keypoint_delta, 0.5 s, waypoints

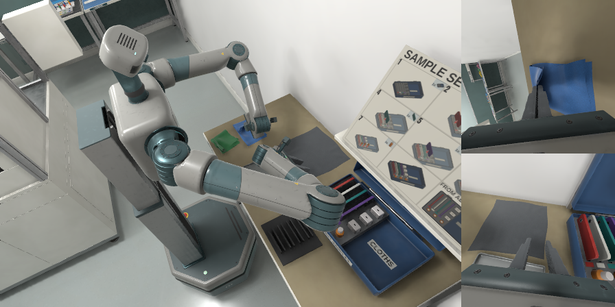R 134 995 698, 61 74 28, 41 0 -91, 38. L -104 1042 1037, -31 64 70, 26 76 -59, 2. Base. Camera 1078, -14 77 63, 98 18 0

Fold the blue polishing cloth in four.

R500500501500500498500500498 L520500454499497502501504497 B500500500
